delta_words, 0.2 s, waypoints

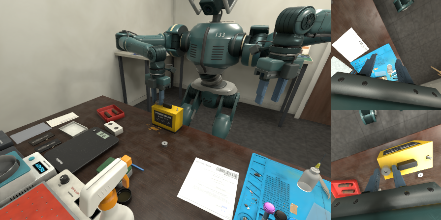R -34 319 666, 0 100 1, 77 1 -64, 31. L 315 205 447, 0 100 0, 97 0 25, 50. Base. Camera 436, 0 48 88, 100 0 0

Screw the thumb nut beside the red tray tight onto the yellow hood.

R right 0 ccw 28 L right 0 B500500500
